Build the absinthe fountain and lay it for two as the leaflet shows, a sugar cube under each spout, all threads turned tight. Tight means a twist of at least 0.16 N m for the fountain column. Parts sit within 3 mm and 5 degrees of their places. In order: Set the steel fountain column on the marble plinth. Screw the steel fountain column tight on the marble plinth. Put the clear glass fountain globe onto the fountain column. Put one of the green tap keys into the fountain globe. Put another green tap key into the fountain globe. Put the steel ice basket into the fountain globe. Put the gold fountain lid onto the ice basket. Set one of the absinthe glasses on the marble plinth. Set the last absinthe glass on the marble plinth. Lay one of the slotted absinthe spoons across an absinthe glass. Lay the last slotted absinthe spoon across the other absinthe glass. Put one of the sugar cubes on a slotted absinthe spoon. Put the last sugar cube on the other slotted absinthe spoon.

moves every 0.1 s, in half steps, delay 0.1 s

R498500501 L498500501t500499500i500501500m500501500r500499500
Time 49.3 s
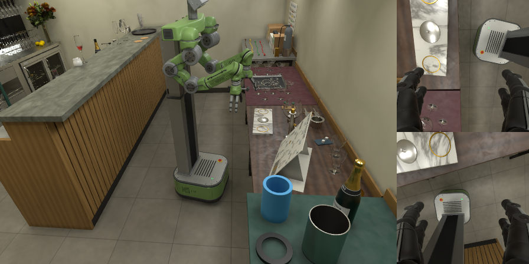C532 R547700634502600501463501407126t518426647i518574647m482574647r482426647e476664650 L575699702500600499401500517126t518574647i518426647m482426647r482574647e515665741

R500508500494488502500t500506500i500494500m500494500r500506500 L508510512507506496500t500494500i500506500m500506500r500494500
R503524497484470502500t500512500i500489500m500489500r500511500 L523526531518514491500t500488500i500512500m500512500r500488500
R509538493474454503500t500511500i500489500m500489500r500511500e499532498 L543540548529522486500t500489500i500512500m500512500r500488500e502508499
R514548492468440505500t500509499i500490499m500490499r500510499 L557548563536528482500t500491500i500511500m500511500r500489500
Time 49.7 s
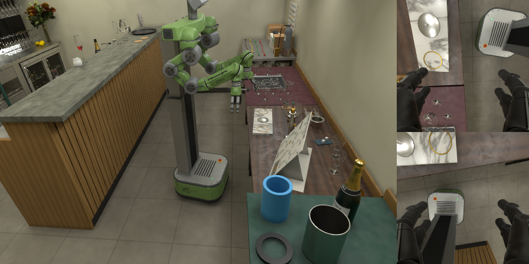C532 R548703634501600493478494403114t518435647i518565647m482565647r482435647e475665650 L579703706504600508403502524114t518565647i518435647m482435647r482565647e515666741

R522550490464434504500t500506500i500489500m500489500r500511500 L567546569542532478500t500494500i500511500m500511500r500489500
R530546488461434503500t500505500i500489500m500489500r500511500 L574540571545536477500t500495500i500511500m500511500r500489500
R537540485459436501500t500505500i500488500m500488500r500512500 L578530570548538478500t500495500i500511500m500511500r500489500
R543536484456434500500t500507500i500489500m500489500r500511500 L581522569550540478500t500493500i500510500m500510500r500490500
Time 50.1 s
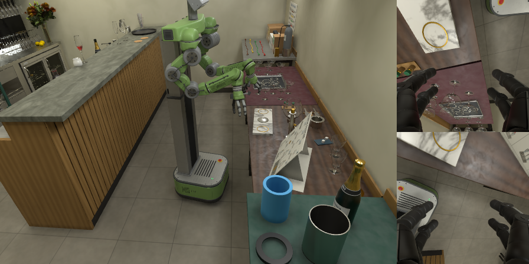C532 R553713630507594468525467409092t518443647i518552647m482552647r482448647e475672649 L594713722523591535412504548092t518556647i518448647m482448647r482552647e516671740

R547532483454434498500t500508500i500489500m500489500r500511500 L585512568552542477500t500492500i500504500m500504500r500496500
R551526484453436496500t500508500i500490500m500490500r500510500 L586502563554542479500t500491500i500504500m500504500r500496500
R553516483450440493500t500508500i500495500m500495500r500505500 L586492557555544481500t500501500i500502500m500502500r500498500
R553510483450442493500t500509500i500496500m500496500r500504500 L585486551555544482500t500494500i500517498m500517498r500483498
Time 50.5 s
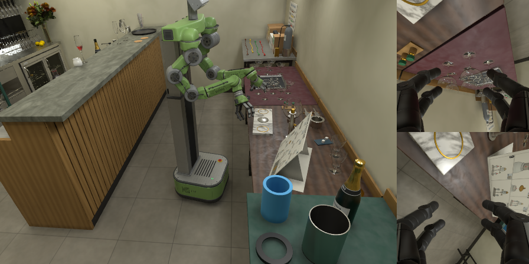C532 R565719626528579446560441446070t518453647i518540647m482540647r482460647e472678648 L613714736548568555431492572075t518547647i518455647m482455647r482545647e516677740

R553502483448446494500t500509500 L580482548558544484500t500500499i500501500m500501500r500499500
R549496482448452492500i500485498m500485498r500515498 L574478544556542486500t500496500
R542490480448456492500t500501500i500499500m500499500r500501500 L567474539557542490500t500498500
R537486477446458494500t500501500 L560474537558540492500
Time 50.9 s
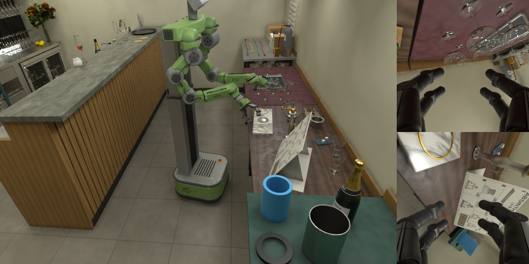C532 R577719622554554436569428497053t518462647i518531646m482531646r482469646e468681647 L631709746571539558453465581070t518545647i518459647m482459647r482541647e516682741

R528484474445464497500 L551476535559538494500
R521486469447468496500 L541478534557536496500
R514486467448472500500 L533482536556534501500
R507484465447474502500 L525486537557532503500
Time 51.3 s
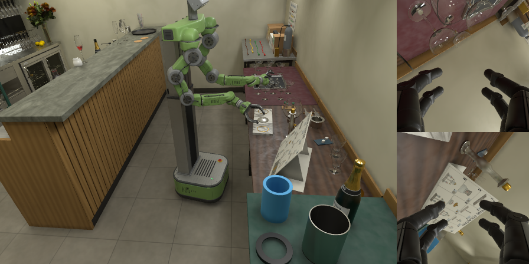C532 R584715616572528437563434542057t518463647i518536647m482536647r482464647e464684647 L643704754587515548473433570070t518543647i518457647m482457647r482543647e514684742

R510482476447472504500 L523486529557532503500
R519480495450470506500 L521484517557534505500
R531478514450464508500 L522482504555536505500
R540478532451460510500 L523482492554538506500
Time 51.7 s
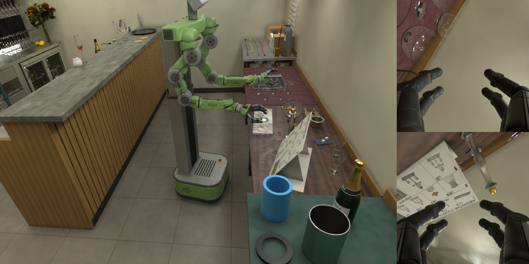C532 R588711613584508447552460576057t518463647i518536647m482536647r482464647e461686649 L648701758596502529490409540070t518543647i518457647m482457647r482543647e512686742

R547480549452456513500 L522486481552538508500
R548482559455454517500 L522488475553538510500
R547486564455454519500 L519490472551538511500
R544488567454454521500 L515492471551538513500
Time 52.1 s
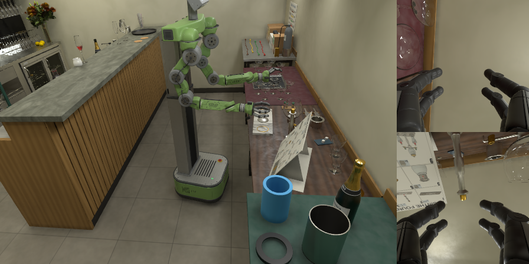C532 R599707625597504475525495597057t518463647i518536647m482537647r482464647e463688651 L654698753600503502503400503070t518543647i518457647m482457647r482543647e514688742

R540490568455456525500 L512496476550538515500e529498506
R537490564454456527500 L509500481551538519500
R530492556452458530500 L506504490552534521500
R523494544452464530500 L500506500550528523500
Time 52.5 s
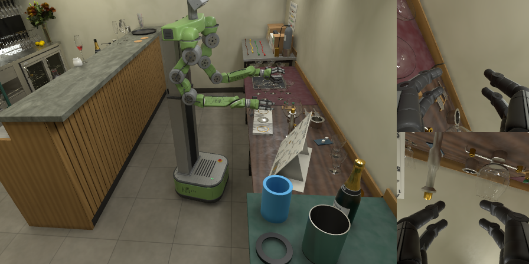C532 R608707640598519503492531595057t518463647i518537647m482537647r482464647e470685651 L656698748596519479510407464070t518543647i518457647m482457647r482543647e520688743

R514488529454470529500e536486494 L497502511547524526500
R509484516454476529500e536486494 L494500522547520526500e523486508
R505478503452480530500e522492496 L491496534547518528500e539478514
R500470492453484532500 L488490547548512530500
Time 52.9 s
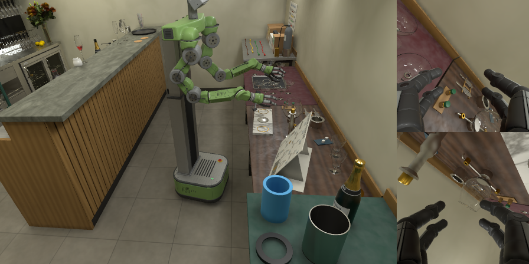C532 R611705645590542511464556575057t518463647i518537647m482537647r482464647e477682649 L656700751586544475517429432070t518543647i518457647m482457647r482543647e527684746

R497464482456490529500 L485484552543508527500
R494464477461496523500 L484482548536504523500
R490464478469500517500 L487478543528500519500
R490464480477502513500 L487478537523498514500
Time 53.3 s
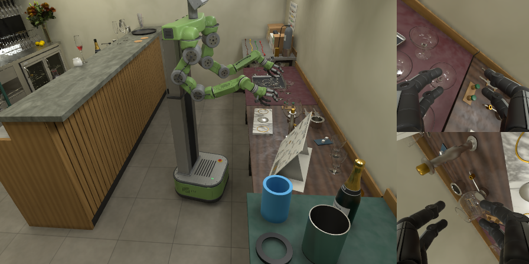C532 R610698641580560500449568552057t518463647i518537647m482537647r482464647e484678649 L653698762574566487524456414070t518543647i518457647m482457647r482543647e534679748

R492476486484500509500 L490484524515498510500
R496488493493500504500 L494492510
hold
hold
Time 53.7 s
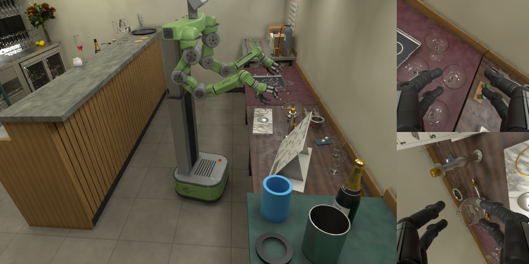C532 R609694638576564494445570546057t518463647i518537647m482537647r482464647e487676648 L651696767570571494527465410070t518543647i518457647m482457647r482543647e537676749

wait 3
R496498499 L495496497
hold
hold
R500500500501500502500
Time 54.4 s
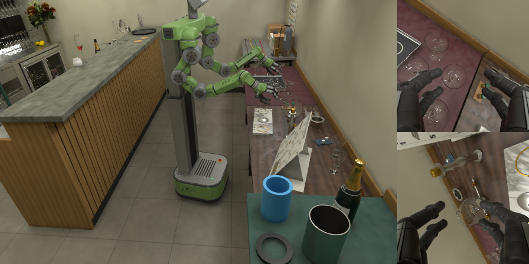C532 R609694638576564494445570546057t518463647i518537647m482537647r482464647e487676648 L651695767570571494527465410070t518543647i518457647m482457647r482543647e537676749

R511504501502502516500
R521506502504506530500
R528506503507508542500
R526504503508508550500
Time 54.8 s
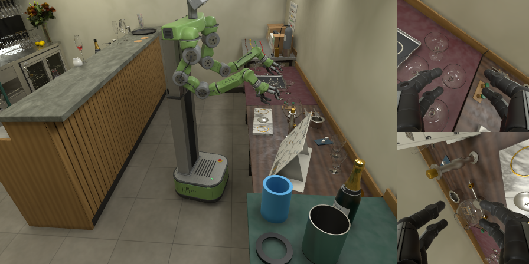C532 R611696639569572493439563548057t518463647i518537647m482537647r482464647e495673648 L651695767570571494527465410070t518543647i518457647m482457647r482543647e537676749

R513496501507506556500
R498490499508506558500
R487486497507502556500
R481484497506496552500
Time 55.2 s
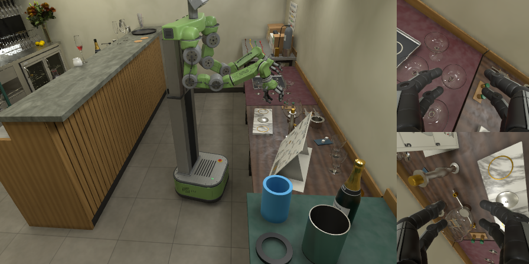C532 R614696639535593495423532555057t518463647i518537647m482537647r482464647e517659647 L651696767570571494527465410070t518543647i518457647m482457647r482543647e537676749

R480486495506494544500
R482490497504496536500 L498498499
R487496497502498520500
hold
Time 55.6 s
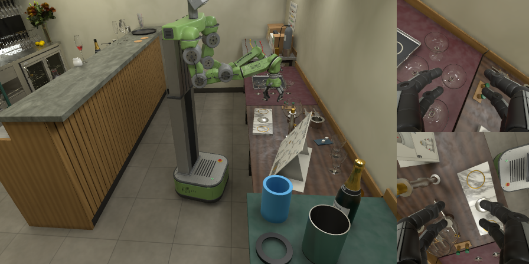C532 R610694639503600500416503553057t518463647i518537647m482537647r482464647e532645645 L651695767570571494527465410070t518543647i518457647m482457647r482543647e537676749

hold
hold
R498498499
hold
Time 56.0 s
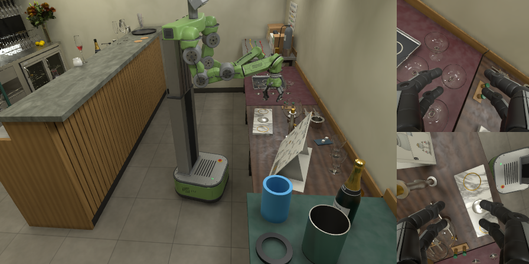C532 R609694639500600500415500553057t518463647i518537647m482537647r482464647e533643645 L651695767570571494527465410070t518543647i518457647m482457647r482543647e537676749

B502495504
B504485511
B507474520
B511464527
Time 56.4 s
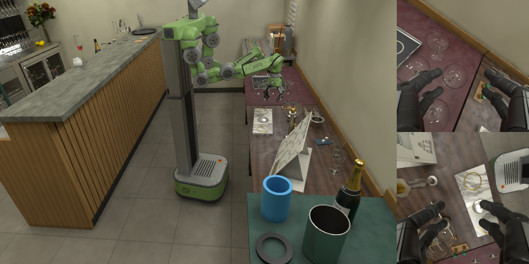C532 R610693639500600499415501552057t518463647i518537647m482537647r482464647e533643643 L650696767570571494529465411070t518543647i518457647m482457647r482543647e536676747

B514455533
L498496492502500500500 B516447538
B518443543
B520439546
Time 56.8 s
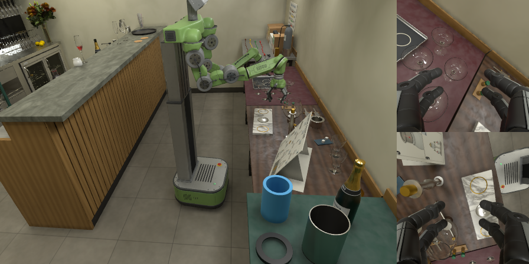C532 R614694631500600500410500544057t518463647i518537647m482537647r482464647e538644629 L642695763571571502537465414070t518543647i518457647m482457647r482543647e531676733

B521436548
B521435549
B520438548
B519440545
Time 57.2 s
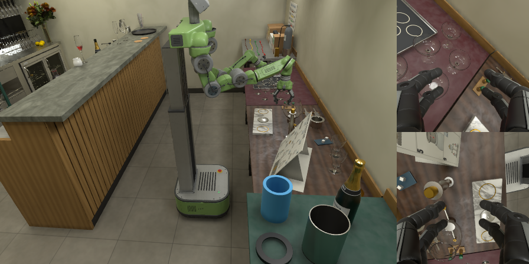C532 R623694623500600500405500530057t518463647i518537647m482537647r482464647e548643610 L632696758570571512549465420070t518543647i518457647m482457647r482543647e526676712

B518444542
B515451537
B512460531
B509469523
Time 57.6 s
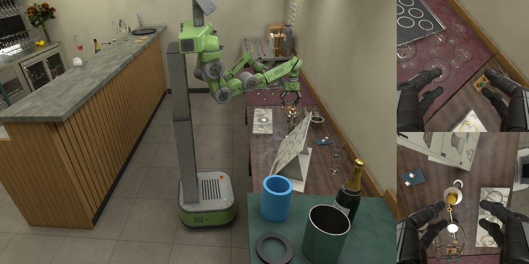C532 R632694616500600500402500518057t518463647i518537647m482537647r482464647e558643595 L624695751568571521558466427070t518543647i518457647m482457647r482543647e524676693

B507479516
B503489508
hold
hold
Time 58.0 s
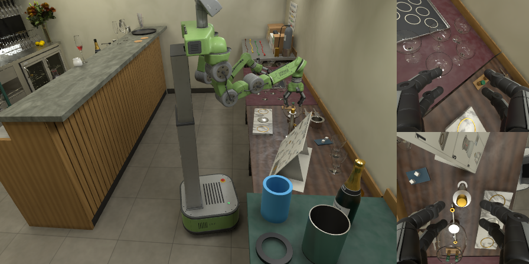C532 R636694614500600500401500513057t518463647i518537647m482537647r482464647e563643588 L620695748566571524562466430070t518543647i518457647m482457647r482543647e524676685

hold
hold
hold
hold
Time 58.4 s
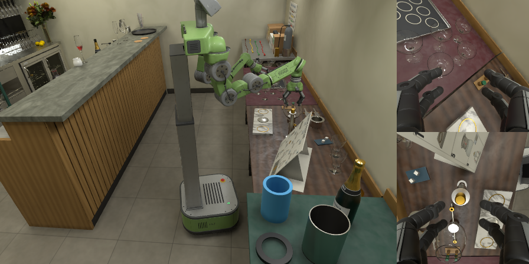C532 R635693615501600500401501513057t518463647i518537647m482537647r482464647e563643589 L620696749567571524562465430070t518543647i518457647m482457647r482543647e523676685

hold
hold
hold
R497514491
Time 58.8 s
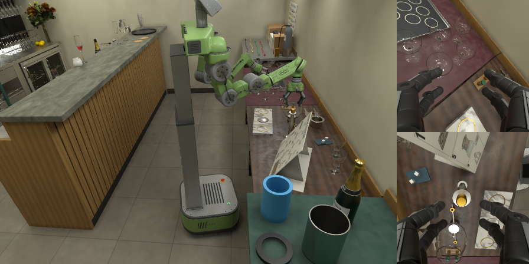C532 R635694615500600500401500513057t518463647i518537647m482537647r482464647e563643588 L620695748566571524562465430070t518543647i518457647m482457647r482543647e524676685

R499532484
R501546482500502500500
R500550486
R497546491
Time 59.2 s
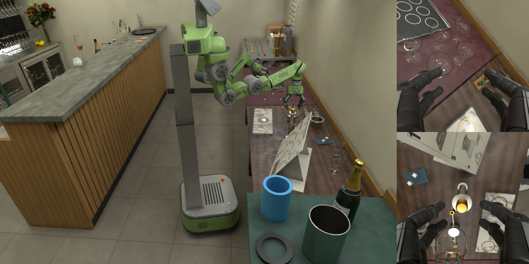C532 R635700613500600500401500513057t518463647i518537647m482537647r482464647e563647587 L620696749566571524562465430070t518543647i518457647m482457647r482543647e524676685

R497538495
R498522498
hold
hold
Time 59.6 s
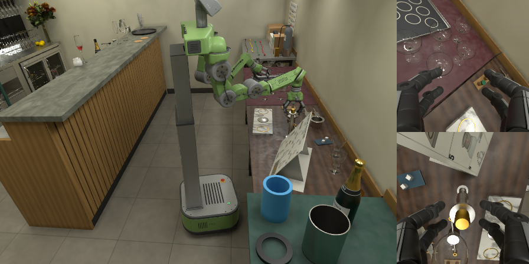C532 R635708612500600500401500514057t518463647i518537647m482537647r482464647e562651587 L620696748566571524562465430070t518543647i518457647m482457647r482543647e523676685

hold
Rt500506500i500494500m500494500r500506500
Rt500511500i500489500m500489500r500511500
Rt500512500i500488500m500488500r500512500
Rt500513500i500487500m500487500r500513500
